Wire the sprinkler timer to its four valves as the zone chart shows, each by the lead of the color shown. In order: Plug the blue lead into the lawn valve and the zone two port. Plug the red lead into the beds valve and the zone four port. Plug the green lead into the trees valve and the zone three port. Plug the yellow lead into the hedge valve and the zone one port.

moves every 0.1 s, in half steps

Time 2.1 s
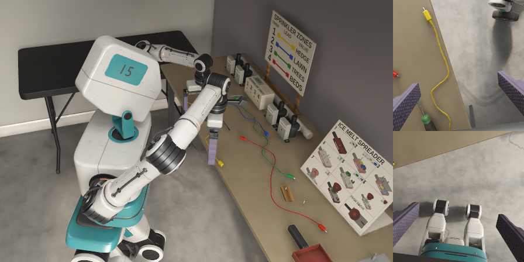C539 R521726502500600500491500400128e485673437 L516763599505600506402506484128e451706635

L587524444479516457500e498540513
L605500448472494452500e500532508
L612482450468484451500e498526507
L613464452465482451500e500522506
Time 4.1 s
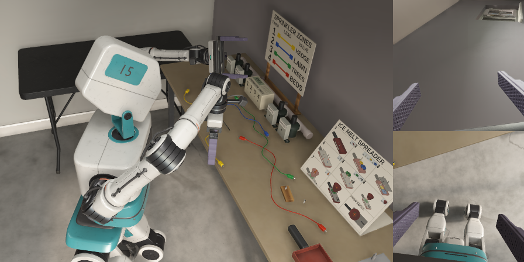C539 R521726502500600500491500400128e485673437 L550678578565467432510593465128e435714637

L421552442558526451500e503538509
L431578417558532448500e529548514
L437594400558536445500e549550514
L436602396559538443500e560552512
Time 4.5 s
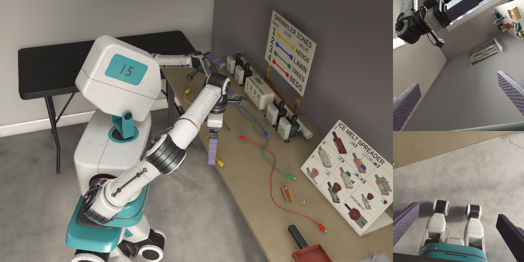C539 R521726502500600500491500400128e485673437 L537693562540480410540592497128e439723639

L435608402557542441500e568544508
L436612414556544440500e571528502
L440616427554544441500e569520498
L447616443553546442500e570514492
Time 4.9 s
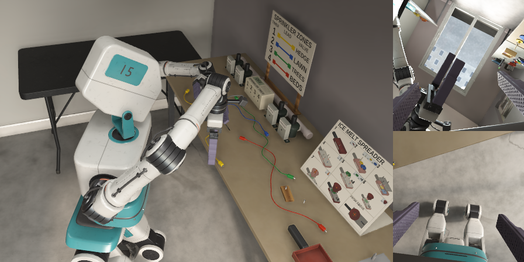C539 R521726502500600500491500400128e485674437 L521721541502516401582556511128e453730640

L456616462554546444500e570508490
Re501498499 L467612479553546445500e564498487
Re501504499 L478606494550546448500e560488485
L488600508551546449500e559482481
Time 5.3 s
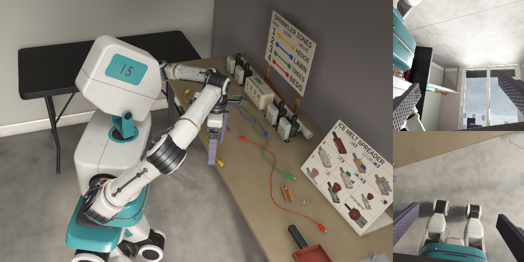C539 R521726502500600500491500400128e485673437 L515746537484556419598516492128e467730637

L499588520550542454500e554480479
L509576530548540458500e546472479
L519564537548538461500e542470480
L527550543547536462500e538468479
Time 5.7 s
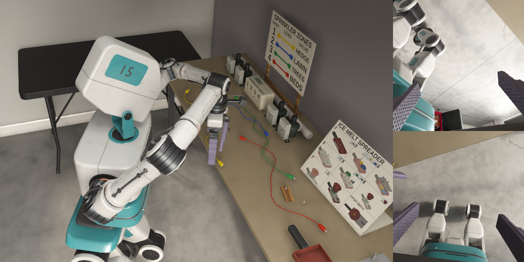C539 R521726502500600500491500400128e485674437 L517761543486583446594494466128e478725633

L531538548545534466500e533470480
L535526549543530470500e530472480
L537516548541528473500e525468480
L535506546538524476500e518470484
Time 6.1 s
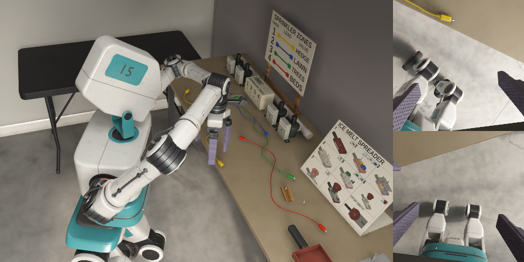C539 R521726502500600500491500400128e485674437 L525767555500598482579489439128e484718629

L535498544535520479500e515470484
L533494541532518481500e512470483
L530490535529516484500
L524488529525512485500
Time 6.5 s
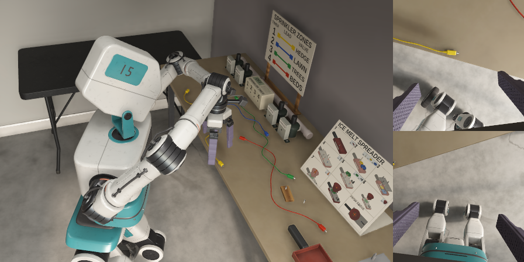C539 R521726502500600500491500400128e485674437 L532766563511599503569494428128e487712625

L520488525520510489500
L518490519517508492500e505480490
L514492515513506493500
L510492510509504495500
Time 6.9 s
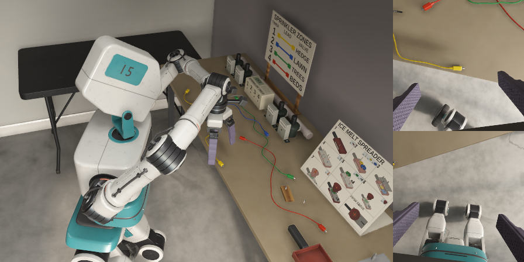C539 R521726502500600500491500400128e485674437 L536763568519597516564500423128e488709623

hold
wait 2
B500500501
B500500504
B500500509
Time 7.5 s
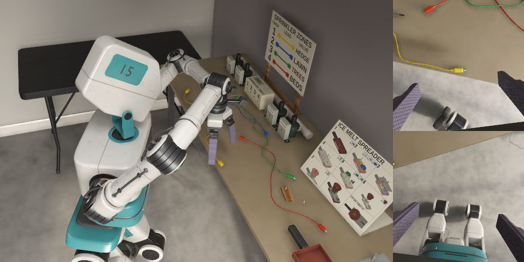C539 R521726502500600500492500400128e486674437 L536763569520597517564500423128e488708623

B500500515
B500500521
B500500526
L499500501 B500500531
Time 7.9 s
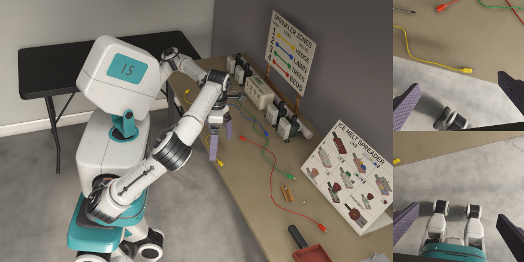C539 R521726508500600500498500400128e489674441 L532763575519597518569500427128e480708627

B500500536
B500500541
R500500503 B500500545
B500500550
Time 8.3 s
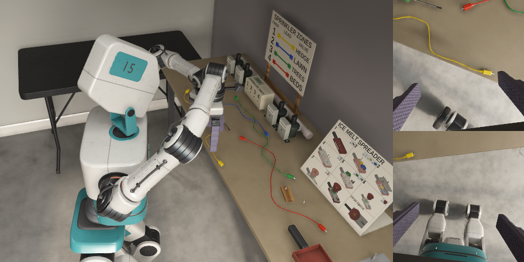C539 R520726518500600500508500400128e497674449 L523763586517597520576500435128e464708633

L500500503 B500500554
B500500558
B500500562
B500500566
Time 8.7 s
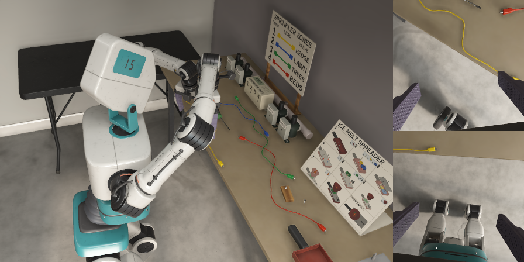C539 R516726536500600500528500404128e506674463 L505763603513597522587500451128e440709637

B500500570
B500500572
B500500574
B500500577
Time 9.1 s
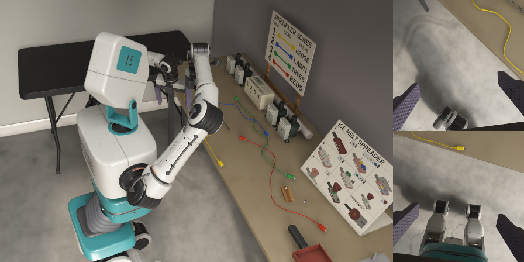C539 R506726555500600500549500413128e513674481 L481763618507597525596500472128e410709637

L499500499500498500500 B500500579
B500500581
B500500582
B500500583
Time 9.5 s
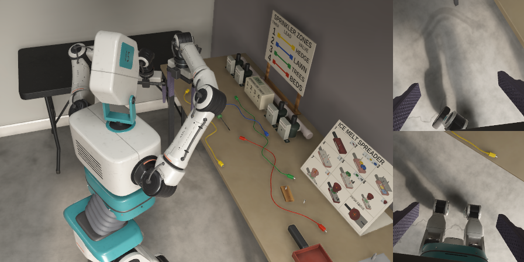C539 R491726572500600500569500428128e516674503 L451763627501597526600500498128e378709628

B500500583
B500500583
B500500583
B500500583
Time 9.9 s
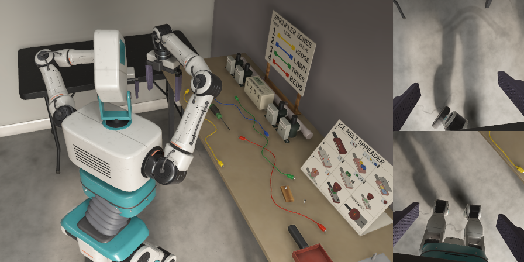C539 R471726586500600500585500448128e513674526 L418763629494597525597500524128e347709611

B500500582
B500500581
B500500579
B500500577
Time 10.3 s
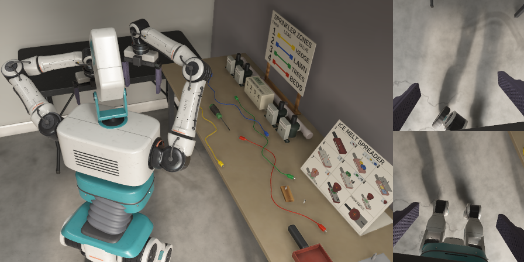C539 R449726595500600500596500471128e505674546 L387763622488597523588500547128e323709587

B500500575
B500500573
B500500570
B500500566
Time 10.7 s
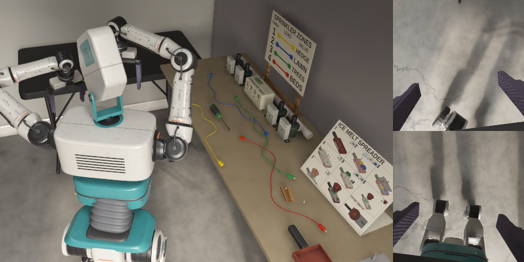C539 R428726597500600500600500493128e493674563 L361763610483597519575500566128e307709561

B500500562
B500500559
B500500555
B500500551
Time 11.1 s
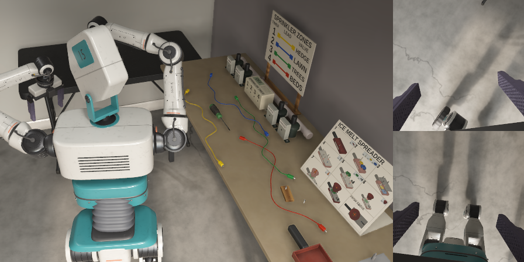C539 R413726596500600500600500510128e481674574 L344763597480597516563500578128e299709537

L501500501 B500500546
B500500541
B500500536
B500500532
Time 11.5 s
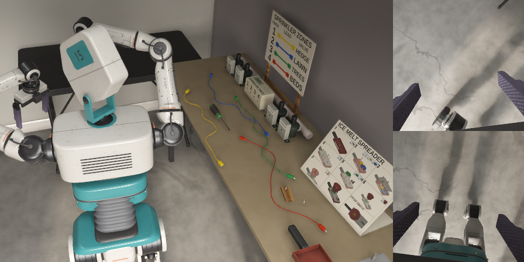C539 R399726592500600500597500525128e472674580 L331763584478597513551500586128e295709520

B500500527
B500500521
R503500500 B500500515
L501500501500502500500 B500500510
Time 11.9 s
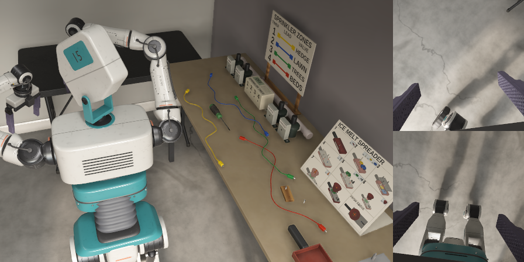C539 R393726590500600500595500532128e466674583 L326763577477597512544500590128e295709511

hold
B502500499
B506500492
B512500483
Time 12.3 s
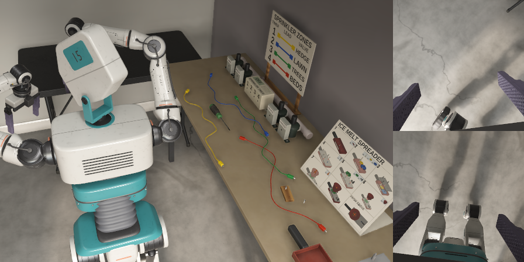C539 R393726591500600500595500531128e466674584 L326763578477597512545500589128e294709513

B517500475
R501502504 L501500504 B522499468
B528499461
B533499454
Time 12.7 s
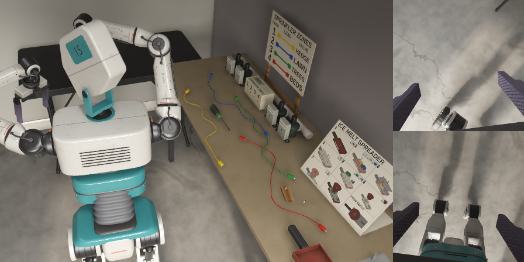C539 R398726601500600500597500524128e471674589 L330763594478597514552500585128e293708535

R500500503 L500502503 B537498448
B540498443
B544497437
B547497432
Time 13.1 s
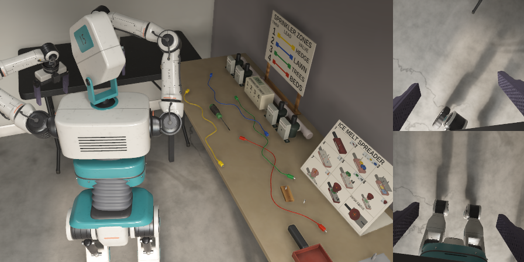C539 R413726624500600500600500504128e482674597 L345763630481597518568500573128e297708576

B550497428
L501500501 B553496425
R503500500 B555496423
B556496421
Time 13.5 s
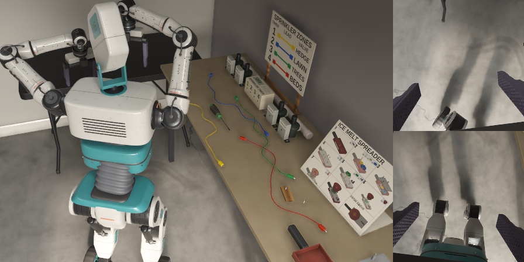C539 R433726645500600500599500484128e497674606 L367763665485597521581500558128e312708627

B556496420
B556496419
B556496419
B555496421
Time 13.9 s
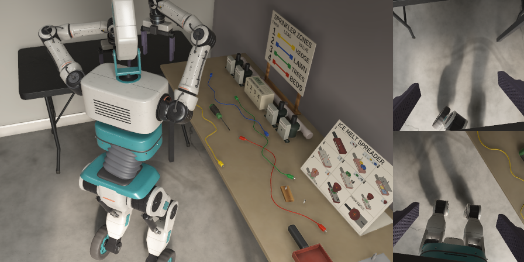C539 R463726664500600500592500460128e515674610 L404763700491597524593500536128e342708678

B554496423
B552496426
B550496429
B547497433
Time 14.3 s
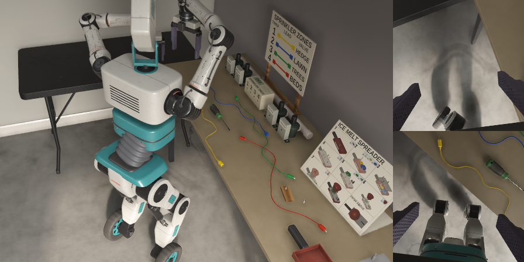C539 R499726676500600500578500437128e533674610 L452763725497597525599500511128e379708716

R499500499 B543498438
B540498443
B536498449
B531499456
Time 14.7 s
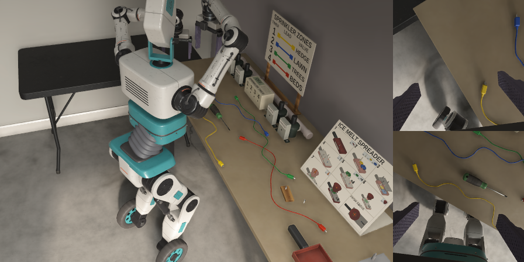C539 R524726678500600500565501424128e546674607 L487763735502597525600500492128e414708739

B526499463
L496498498 B521499469
B516500477
B511500485
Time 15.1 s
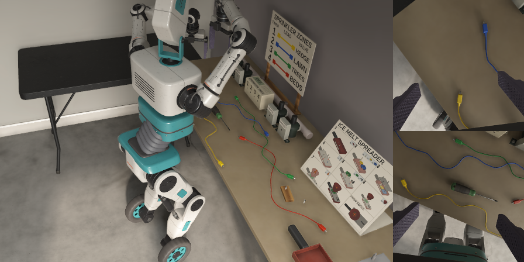C539 R538726677500600500558501418128e553674604 L507763737504597525598500483128e434708749

R497498503 L496500501 B505500492
hold
R497500500
L500500500
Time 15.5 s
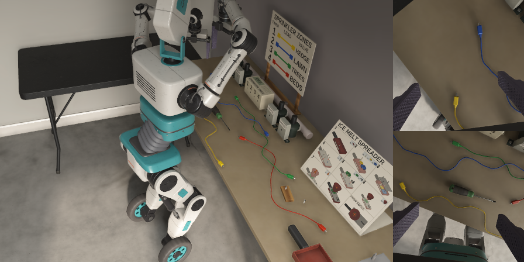C539 R540726677500600500557500418128e553674604 L509763738505597525598500481128e437709750

hold
hold
hold
R503502497501506499460 L504504504503500500460
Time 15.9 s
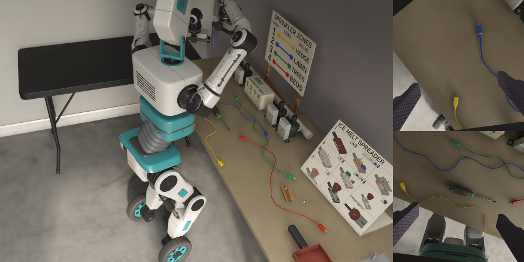C539 R540726677500600500557500418128e553674604 L509763738505597525598500481128e437709750

R510508493500514497460 L510508507506502500460
R520516487502524496460 L517512512507502499460
R529524481503532494500 L523516519509502497460
R541536473503534494460 L526520519509502497460
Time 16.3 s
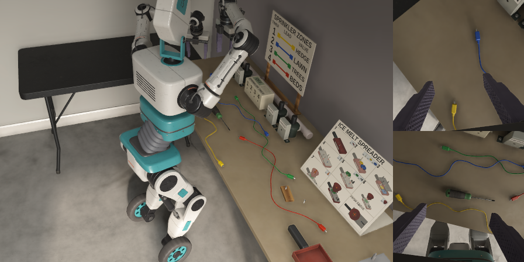C539 R544730674503600501541500409094e555673600 L512766741506595530598500480073e440709750

R548544466503536494460 L526520519509502497460
R551550464502536493460e514498459 L528520521509502497477
R549552465500534494475e511498465 L526520519507502499500
R549552465500534494500 L525520518507500499500
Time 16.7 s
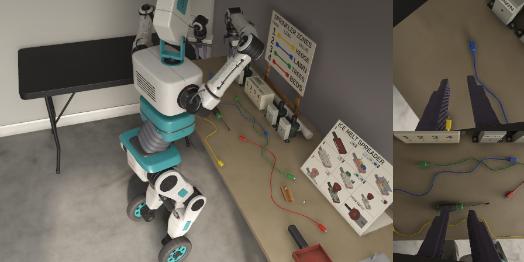C539 R555741667508600501515500401030e559673591 L518770745508593536598500479029e444710750

R552552462502536493500 L526520519506500497500
R552554462500536492500 L526520519504502499500
R551552464499536493500 L525520518504502499500
R548552463497534494500e508504485 L523524516506502497500
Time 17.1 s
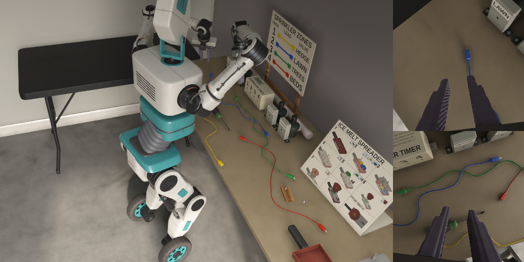C539 R566753658513599499487500401030e562675585 L524775749508592539598500478029e448711751

R549554462497534494500e505504487 L525524518506502497500
R549552462499536493500e515512489 L525522518504500499500
R552552462499536493500e530528488 L525522518504500499500
R551554461496534493500e540540487 L525524518507502499500
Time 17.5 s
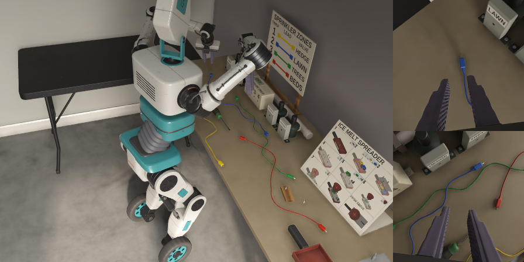C539 R578765650517598493460500408030e566678582 L529780753510590542597500477029e453713751

R549554462496534493500e543548487 L523524516507502499500
R548552463496536493500e539546489 L523522516506502497500
R548552461497536494500e534544490 L522524518
R548554461496534496500e534550487 L522526518506500497500
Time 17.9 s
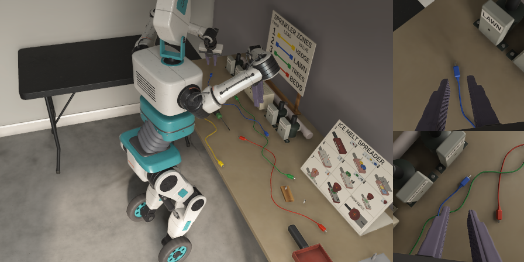C539 R589777641518597485437500422030e575688580 L535785757511588546597500476029e457715750

R548554461495534494500e534556490 L521528513507500499500
R548552461495536494500e529552492 L521528513506502497500
R547552462496536496500e526550492 L518528513506502497500
R542552466493534496500e523550498 L515530513507502499500
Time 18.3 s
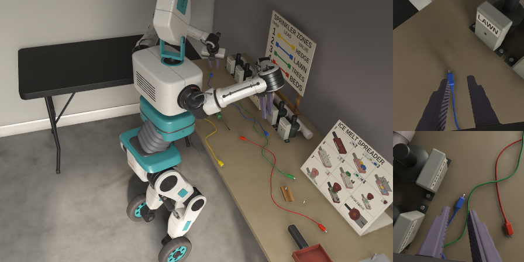C539 R599789633516596477418500443030e582700577 L539792760513586550597500476029e461718750

R535552470493534496500e520550501 L515532510509502497500
R525546477496532496500e515542508 L512530510509502497500
R515538486496528496500 L510526507507502496500
R507526493496520498500 L504520504506502497500
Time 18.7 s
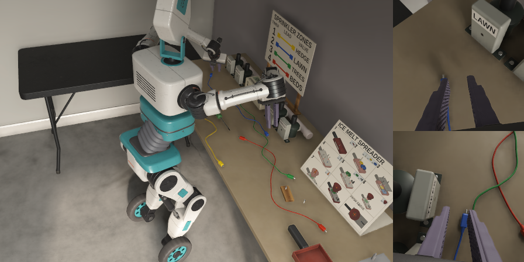C539 R605799627512594469406500465030e585709579 L542798763515582555597500474029e465721750

R501514499497512500500 L501512501
L500506500
L500502500
R500500500501500499500
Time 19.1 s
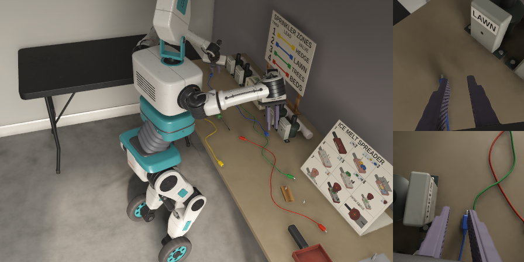C539 R605801627510594467405500470030e585711581 L542800763515581556596500474029e465722750

R500500500
hold
hold
R493498504 L491496503501498499500
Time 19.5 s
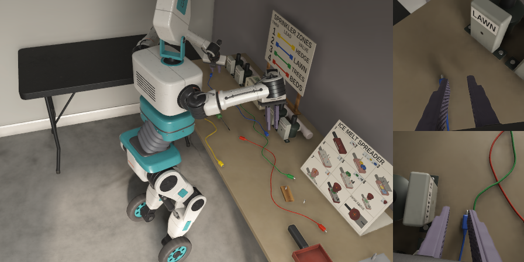C539 R605801627510594468405500470030e585710580 L542800763515581556597500474029e465722750

R487498509 L483496505501496499500
R480498513 L474498510500494500500
R474502516499498501500 L468502513500494500500
R480504513 L474504510500496500500
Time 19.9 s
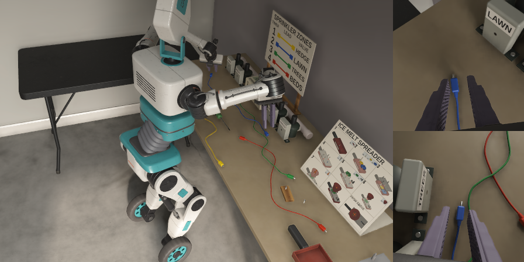C539 R601801630510594467405500469030e585710582 L536800765514581557597499478029e461722751

R488502508 L484504507501496501500
R494502503 L493502504
hold
hold
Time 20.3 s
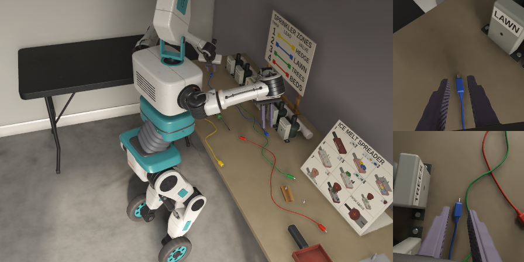C539 R599801631510594467405500469030e585710584 L535800766512581558598500479029e460722751

hold
R503514494500498500490 L503516506e503502500
R506530489 L502532511e506508500
R506542492 L501542510e508516500
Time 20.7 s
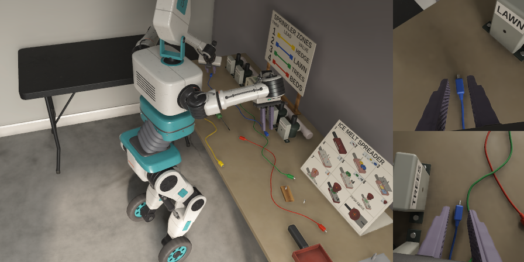C539 R600806629510594467405500469030e585712583 L535805767512581558598500479029e460723751

R503544497 L501542504499500499478e510516499
R501530499501500499500 L500528503e507512499
L501510501500500500500
R500502500 L500502500
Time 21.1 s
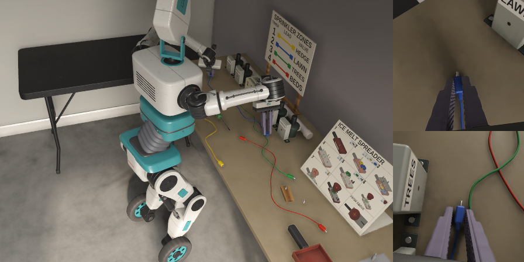C539 R601811629511594468405500469020e586715584 L535810768512581558598500479013e462725751

hold
R500500500
R500498500500500500480 L500502500500500500494
hold
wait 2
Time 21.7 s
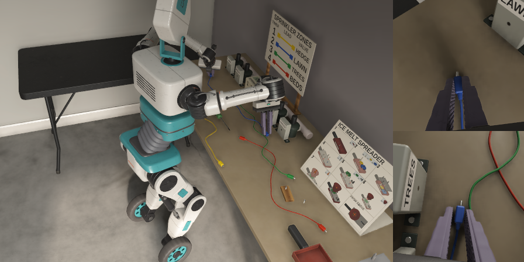C539 R601811629511594468405500469020e586715584 L535810768512581558598500479013e462725751

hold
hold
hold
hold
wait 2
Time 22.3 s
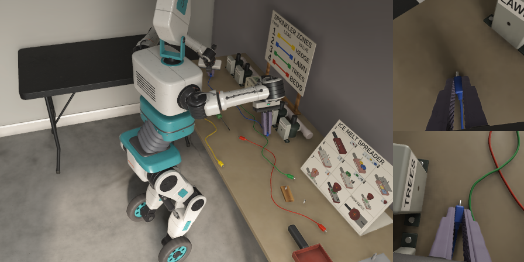C539 R601811629511594468405500469013e586715584 L535810768512581558598500479013e462725751

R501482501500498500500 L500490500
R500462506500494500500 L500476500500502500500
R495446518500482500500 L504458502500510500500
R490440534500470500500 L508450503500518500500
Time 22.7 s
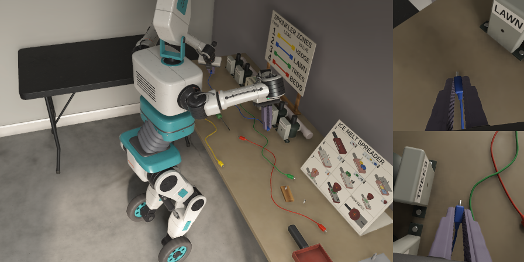C539 R600802632514594469409500459014e585711583 L536804768515581557597500474013e460723751

R484446548499464501500 L511454509500522500500
R480454560499464501500 L512462510500524500500
R478464564500464500500e484476545 L517468512500524500500
R475474567500464500500 L518472513500524500500
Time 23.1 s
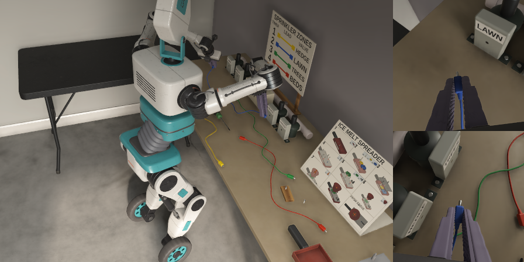C539 R595792645522594474424500435013e582706590 L539795770525581553590500457013e453720752

R474484568500464500500 L516474515500524500500
R472492570500464500500 L518478516500524500500
R471498568501464499500 L516482515500524500500
R472500567503464500500 L516486515500522500500
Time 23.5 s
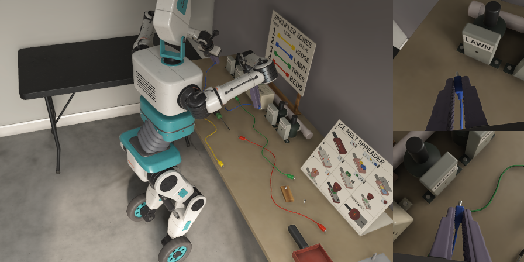C539 R589791660529594481445500417013e579705601 L543791774534581548581500441013e447719752

R472500567501464501500 L516492515500522500500
R472500570500462500500 L516498515500524500500
R472500570500462500500 L518504513499524499500
R474500568500464500500 L519510512500524497500
